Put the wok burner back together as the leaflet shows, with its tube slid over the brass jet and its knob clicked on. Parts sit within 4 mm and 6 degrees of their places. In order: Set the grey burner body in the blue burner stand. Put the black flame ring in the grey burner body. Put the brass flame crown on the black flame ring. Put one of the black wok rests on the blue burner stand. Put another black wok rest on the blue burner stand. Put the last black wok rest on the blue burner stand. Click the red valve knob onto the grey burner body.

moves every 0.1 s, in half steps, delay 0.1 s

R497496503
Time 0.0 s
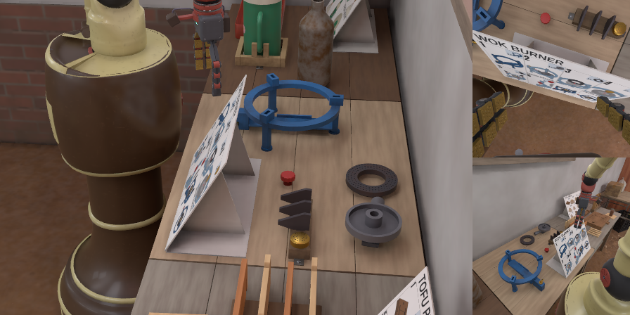C533 R483696636500600500523500403132e433569707

B499498500
B496492500
B491485500
B487478500
B484471500
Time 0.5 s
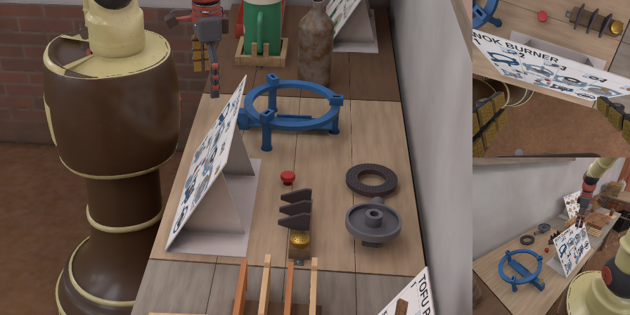C533 R481695630500600499523499403132e431569701

B482466499
B480462499
B478460500
R498498501 B478460500
B478461500
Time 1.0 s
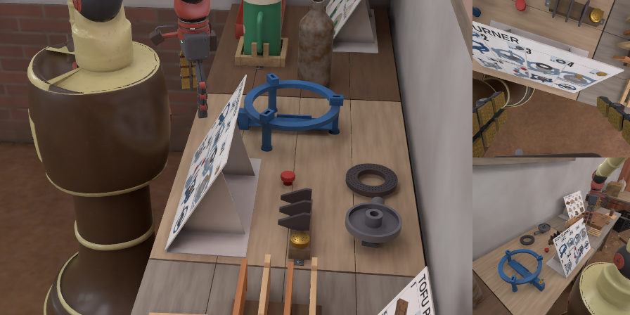C533 R475696606500600500523500403132e425569678

B480463500
B482468499
B485473499
B489479500
B493487500
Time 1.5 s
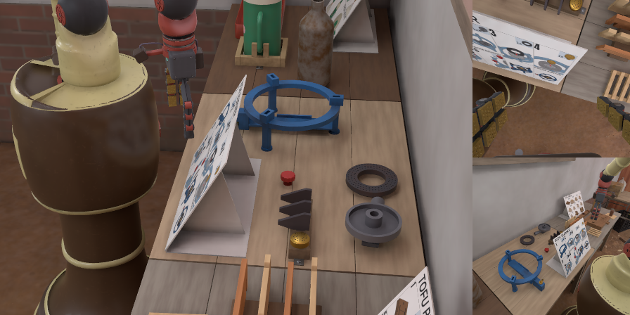C533 R469696588500600500523500403132e419569661

hold
hold
hold
hold
hold
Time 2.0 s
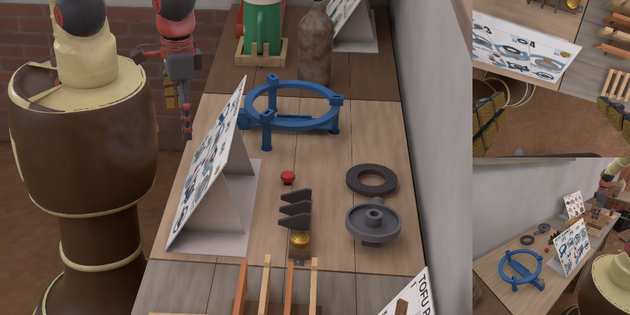C533 R469695588500600499523500403132e419569659

hold
hold
hold
R514488504500500500460
R534482503500502500460
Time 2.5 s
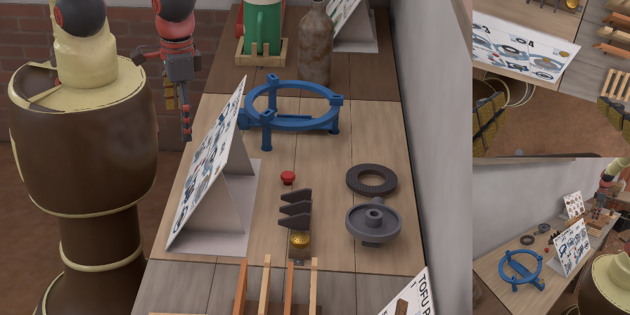C533 R470695588500600500523500403132e420569659

R564496502500504500460
R588516505500506500500
R600532505500510500460
R602536506499514498460
R599538506500514497460
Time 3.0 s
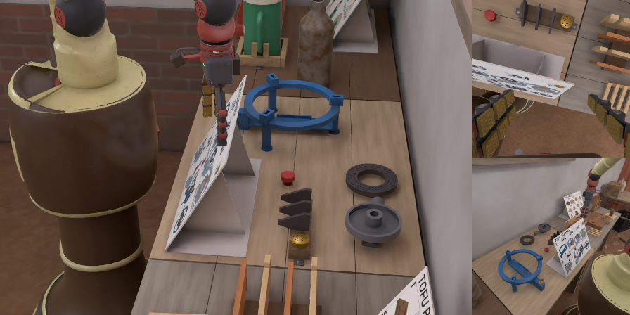C533 R491699588498600500516500401106e430573653

R597538507499514496460
R597540507499514496465
R597540507500514497500
R599540506499514498500
R600540505499514498500
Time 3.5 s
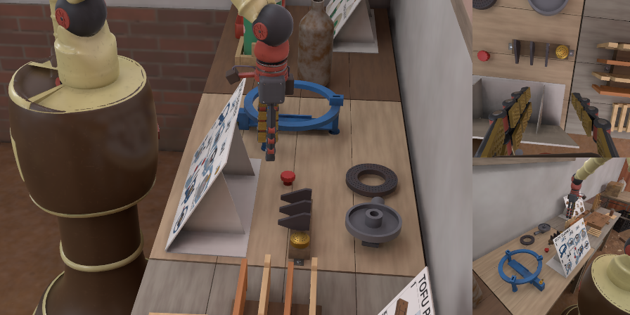C533 R519711590499600500503500400060e449584646

R600540505499514496500
R599542506499514496500
R599540506500514497500
R599540506499516498500
R599544506497516497500
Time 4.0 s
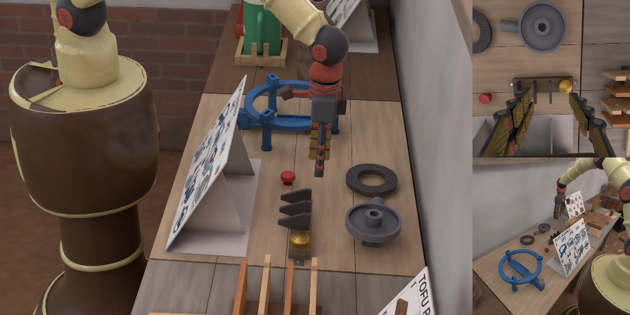C533 R547723591499600500489500401058e469601641

R596548506499514496500
R588556505500514497500
R581564503500514497500
R565576503499510496500
R545580504497508497500
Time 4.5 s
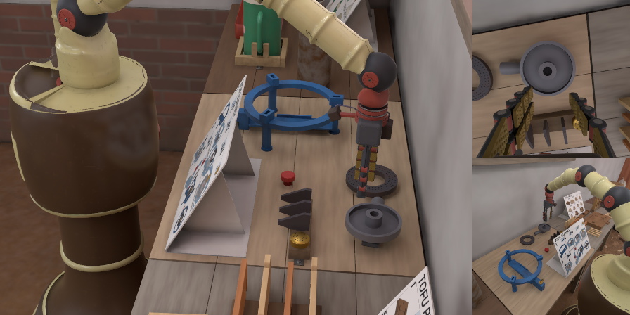C533 R573739592499600501476500403058e487625638

R523566502
R507544502
R497520500
hold
hold
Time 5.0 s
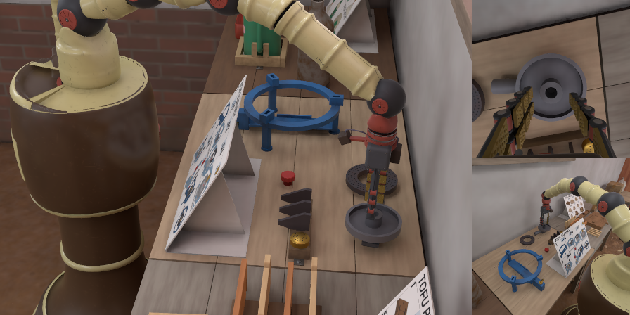C533 R577753592500600500473500404058e493639637

hold
hold
hold
R496494501
R494492502
hold
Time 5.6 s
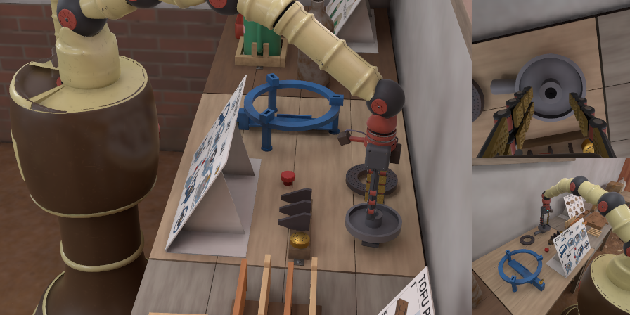C533 R577753592500600500473500404058e492639637

hold
hold
R504512502
R510528499502498499460
R506538501502498499460
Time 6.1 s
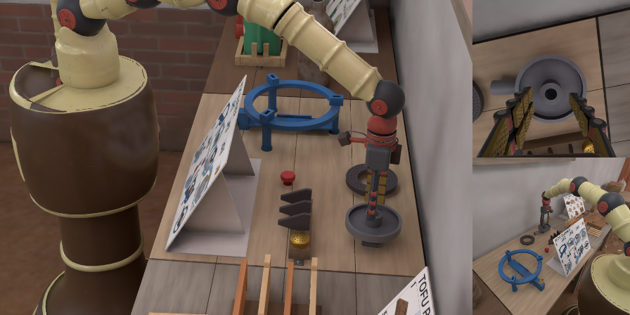C533 R578755592500600500474500404058e493640637

R500532500499500498460
R496516501
hold
hold
R498494501500500500460
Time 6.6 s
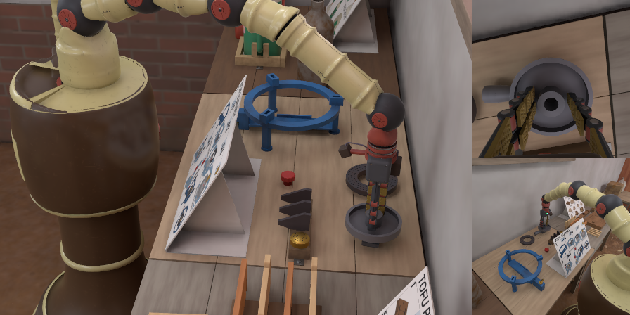C533 R579761592500600500474500403047e494646636

R498496501500500500460
R498496501500500500490
R498496501500500500490
R498496501500500500490
hold
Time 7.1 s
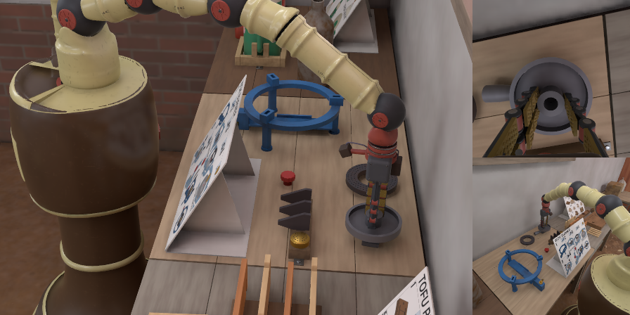C533 R579761592500600500474500403038e494646636

hold
R498476504
R496456511
R491428533500494497500
R483412558500488497500
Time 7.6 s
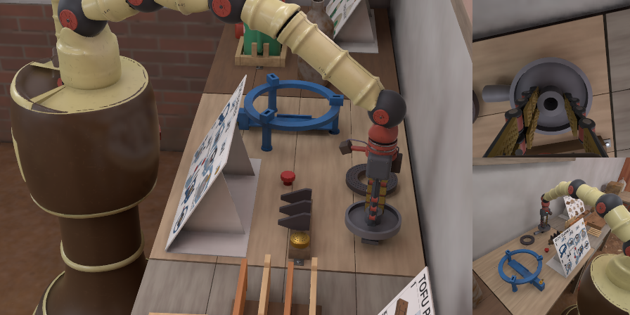C533 R578756595500600500476500403038e493639639

R477412582502480499500
R474432594503470500500
R474452597501464502500
R474462600501462502500
R474464603503460500500
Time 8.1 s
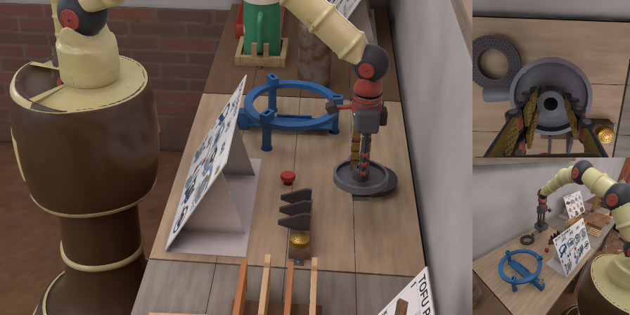C533 R572743617500600499500499400038e488620650

R472460601503460500500
R471460600501460502500
R472462601501460502500
R474464603503460500500
R472466601503460500500
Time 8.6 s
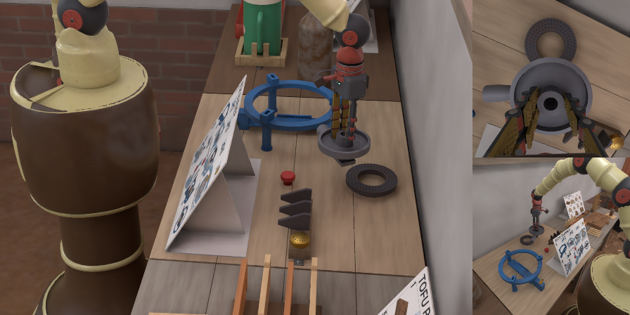C533 R564735648501600499542499409038e481603667

R472464601503460500500
R471464602501460502500
R474464603501460502500
R474462603501460502500
R472464601503460500500
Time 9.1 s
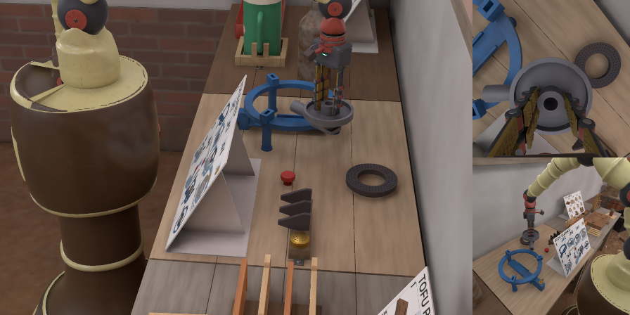C533 R557729676500600499573499432038e474594682

R472464601503460500500
R472466601501462502500
R471470602501460502500
R472484604501460502500
R473500598501462502500
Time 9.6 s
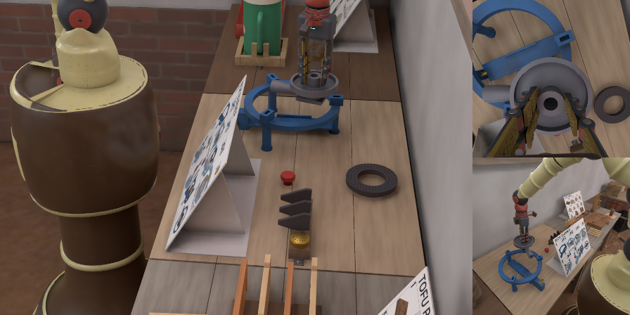C533 R550724701501600500592499461038e468589692

R477530584501464502500
R481556568503468503500
R487576544503478503500
R492578522503486500500
R495560504
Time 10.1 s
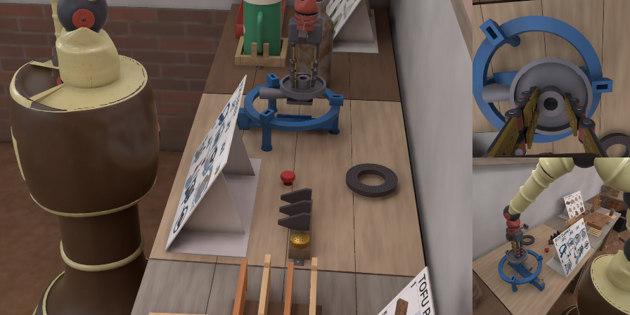C533 R546742720500600500599500489038e473597703

R496536498
R500510497500500500500
R497496497
hold
hold
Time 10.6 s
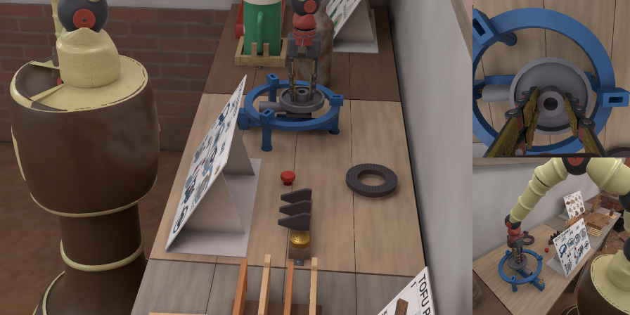C533 R545748720501600500599499490038e476600704

hold
R499490498501500502500
R499492496
R498494494501500504500
R498498494
R499504496
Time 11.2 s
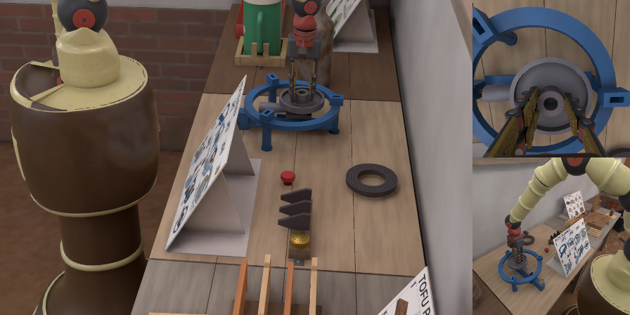C533 R545749720499600501599501490038e477601704

R497508497
R493510498
R489504499
R483496498
R479490499
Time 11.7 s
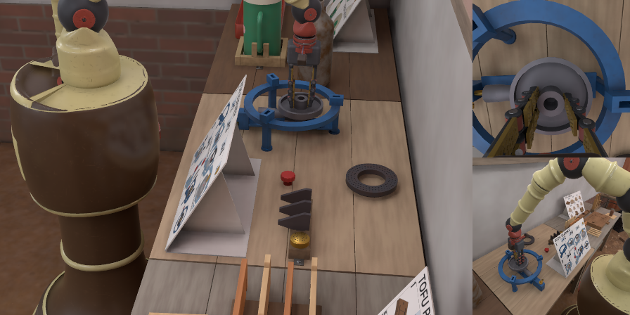C533 R544754720499600501599501490038e478603704

R477488501
R477490501
R480490501
R484490500
R492494499
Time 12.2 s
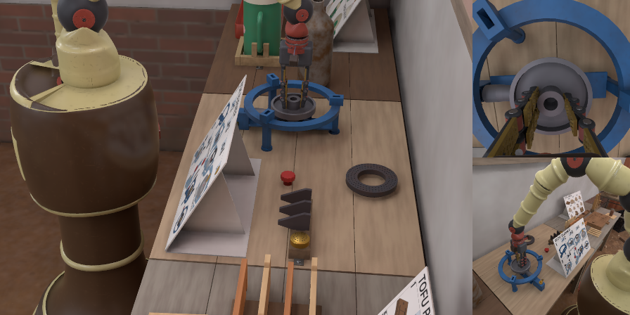C533 R539754720499600501599501490038e476602705

R496496498
hold
hold
R499490498501500502500
hold
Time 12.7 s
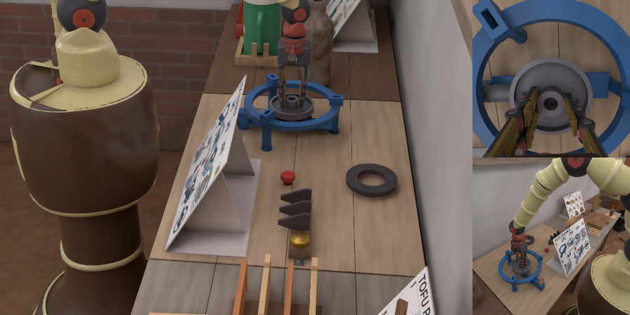C533 R538754721500600500599501490038e476602705

hold
hold
R497488497
hold
hold
hold
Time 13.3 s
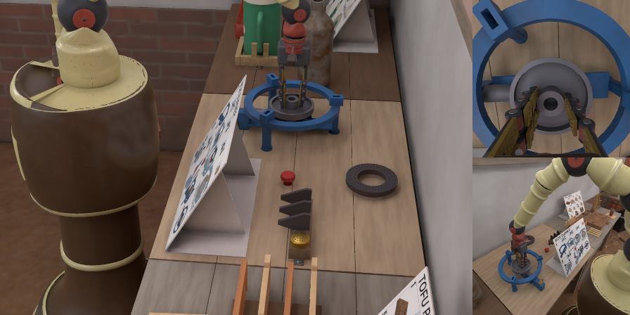C533 R538754721499600501599501489038e476602705

R499496498500500500514
hold
hold
hold
hold
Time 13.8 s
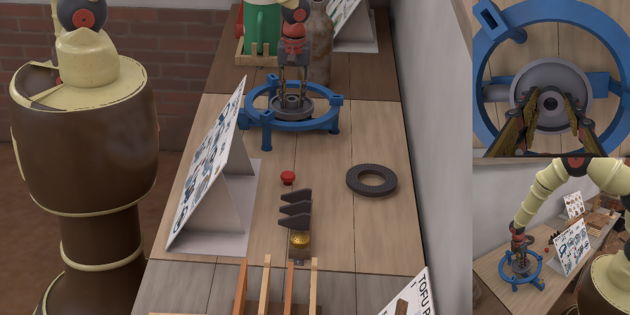C533 R539754721500600500599500489041e476602705

hold
hold
hold
R496494498
R497480497
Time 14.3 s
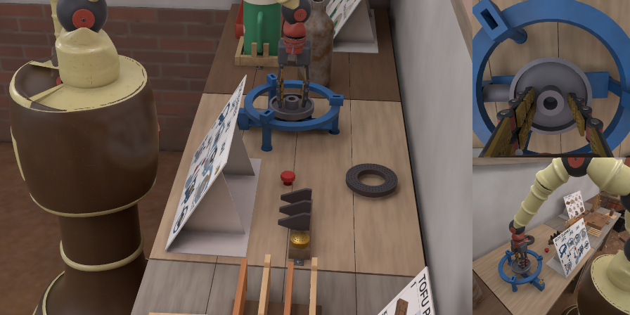C533 R538754721499600501599501489052e476602705

R501464492500500500496
R511450473
R523448452
R536464428
R544486412
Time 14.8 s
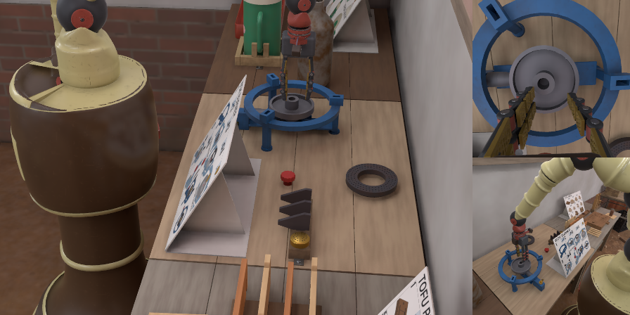C533 R543743711500600501599501489049e473597699

R547502406
R547504406
R545504408
R543504407
R543506407
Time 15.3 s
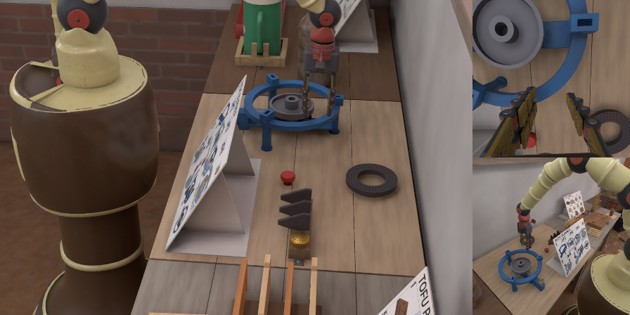C533 R555745688499600501599501490048e479601688

R545508408
R547512409499502498500
R545518410
R543528414
R537540422
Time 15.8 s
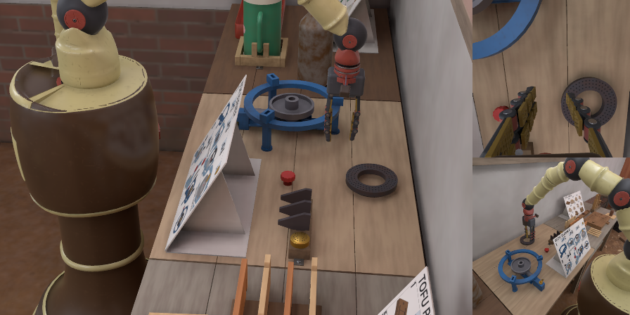C533 R569750660499600501599502489048e489614672

R528556440
R518564459
R507556481
R502536496497500497500
R497516503
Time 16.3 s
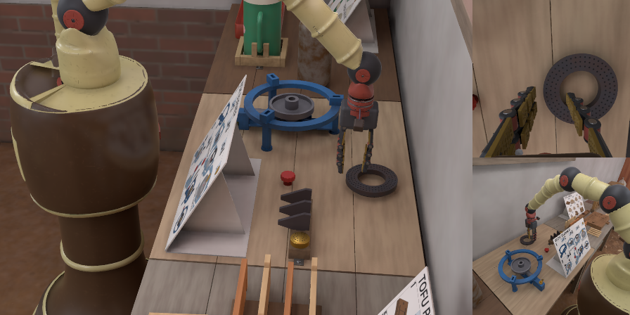C533 R575764650499600501599502489048e495627666

hold
hold
hold
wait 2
R500496503
hold
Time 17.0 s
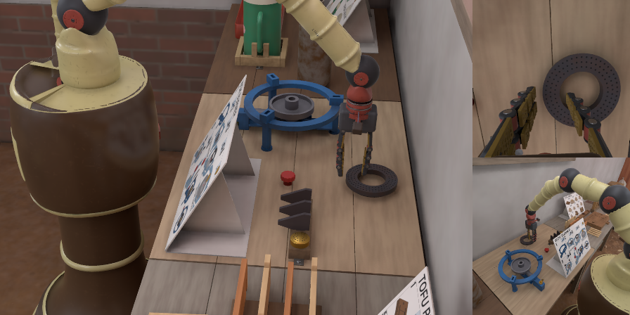C533 R574766650499600500599501489048e496628666

hold
R497500503
R497510503
R497522505499500498460
R497526505499500498460
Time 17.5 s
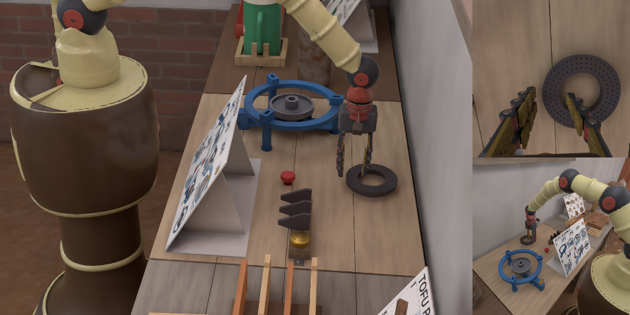C533 R575767650500600500599501489048e496629666

R497522503499500498460
R498510501
R498500501500500500460
R498496501500500500464
hold
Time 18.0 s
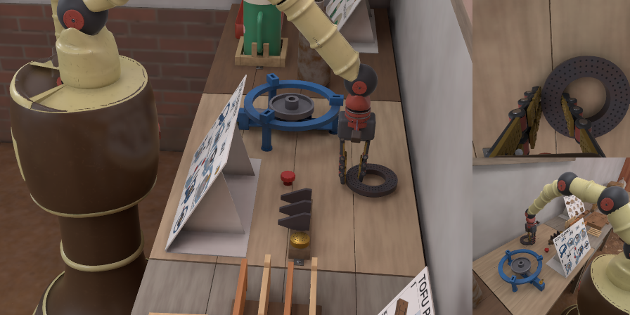C533 R575772651500600500599500489030e498633666

hold
hold
hold
R497476503
R495452504
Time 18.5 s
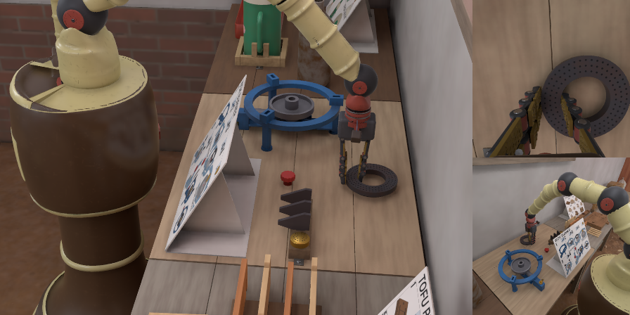C533 R574772651500600500599500488029e497632667

R495420512
R484400524
R471400543
R461414559
R451434572
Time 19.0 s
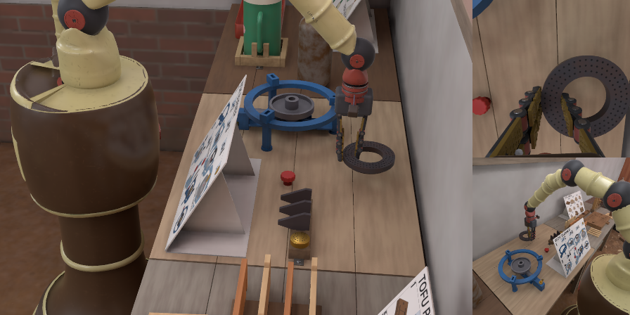C533 R571754656500600500599500489029e491617670

R446448579
R443460584
R441466586
R440472587
R440472587
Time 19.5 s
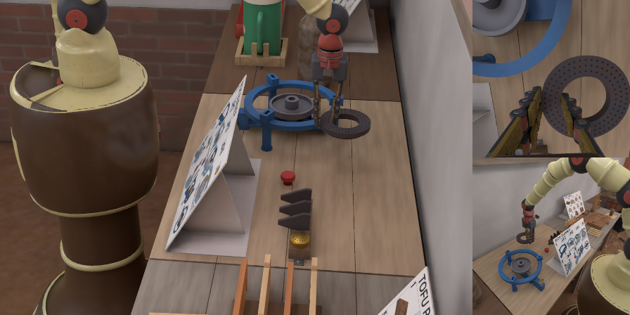C533 R555742680500600499599500489029e477599685

R438472588
R438470588
R441472588
R441478588
R440488587
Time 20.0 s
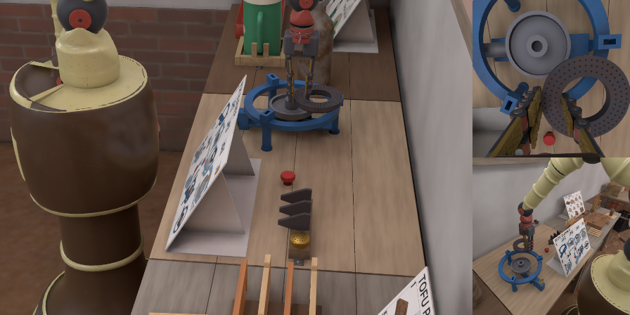C533 R540736701500600499599500489029e467591694

R441502583
R450528571
R463550552
R479552528
R492538509
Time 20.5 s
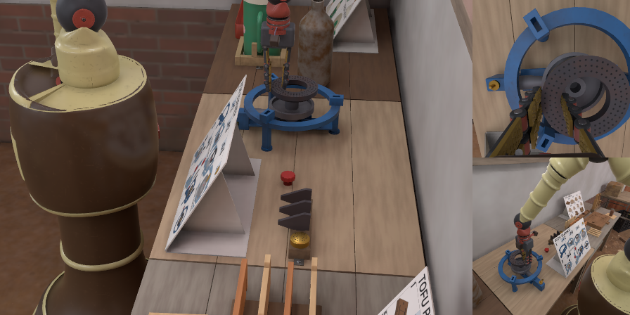C533 R525744723499600499599501489029e465593706

R497516500
hold
R497492497
R497494497499500496500
hold
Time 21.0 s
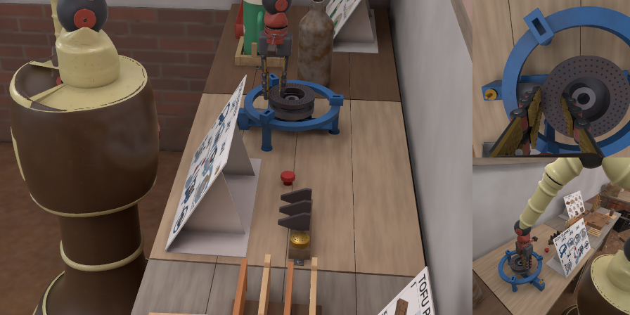C533 R525748723499600500599501489029e466594706

hold
hold
hold
R499492496
R501492494
hold
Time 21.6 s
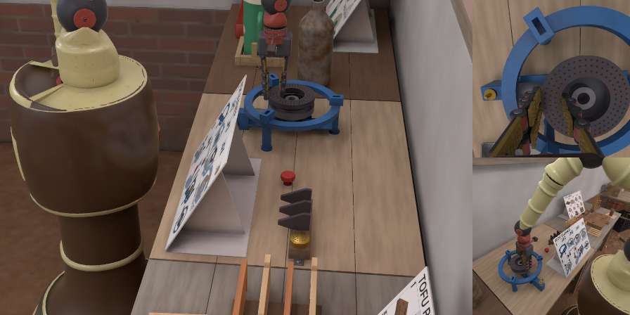C533 R525748723500600499599500489029e466594706

hold
R497494497
hold
hold
R500494497
R499498496
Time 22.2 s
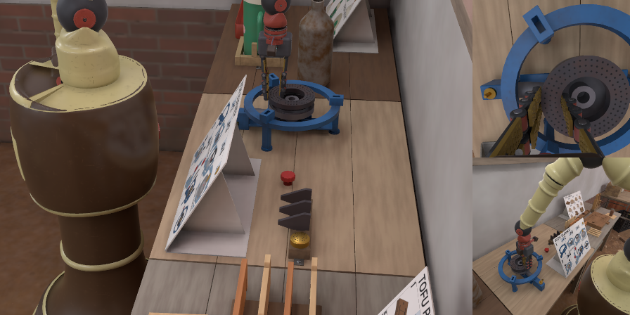C533 R525748723500600499599500489029e466594706

R497506497
R497512497
R499514498
R499510498
hold
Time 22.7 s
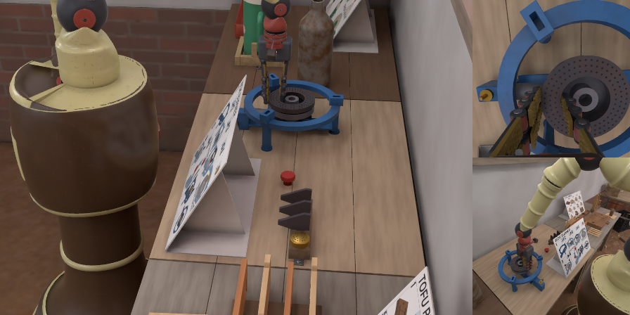C533 R525752723500600499599500489029e468596706

R497498497500500497500
hold
hold
R499494498
hold
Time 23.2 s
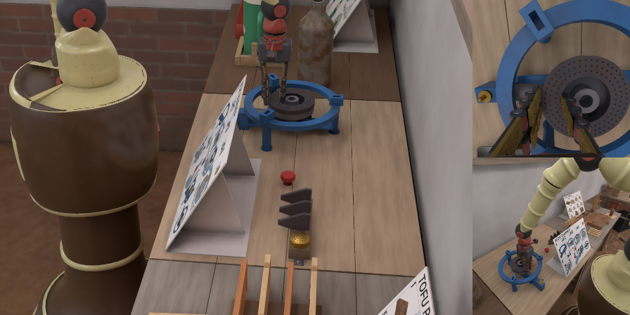C533 R525752723500600499599500489029e468597706

hold
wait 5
R499496498500500500510
R499496498500500500505
hold
hold
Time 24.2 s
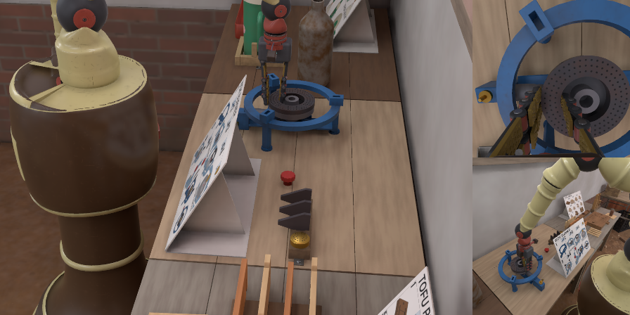C533 R525752723500600499599500488029e468597706

hold
R497498497
R497496497500500500528
R497482497
R499464493
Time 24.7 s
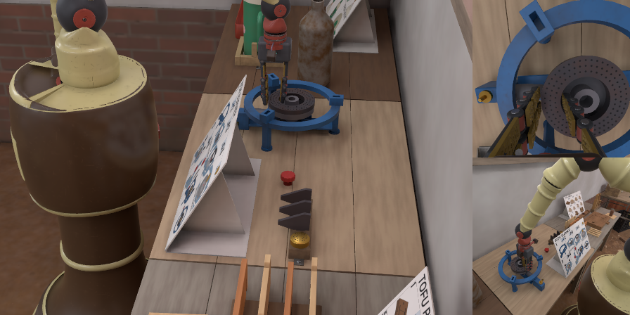C533 R525752723500600499599500489034e468596707

R501446473
R502440446
R505452418502502499500
R506474401500504500500
R505492394498506501500
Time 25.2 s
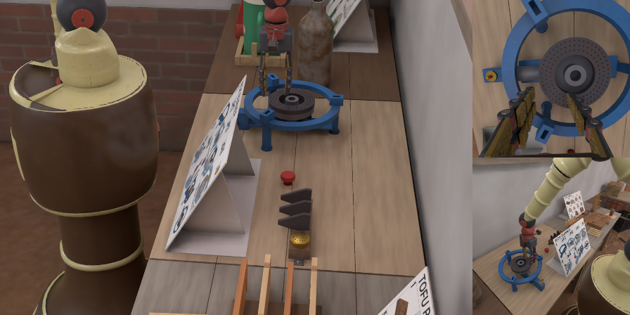C533 R526740709501600500599499488060e461588696

R508500394498506501500
R505504394500506500500
R505504394499506498500
R504504392497506500500
R505504394497506500500
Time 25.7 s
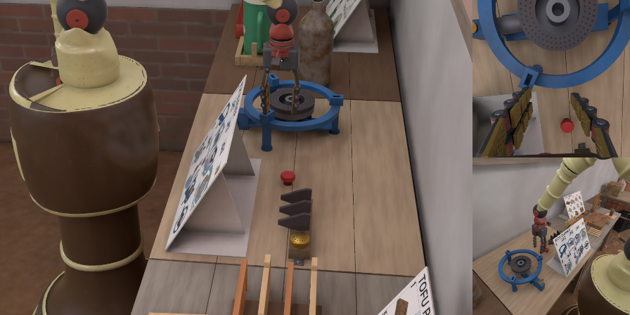C533 R528740680501600501598499482062e463589682

R505504394497506500500
R505506394498506501500
R505506394497506500500
R505506394497506500500
R507504396499506498500
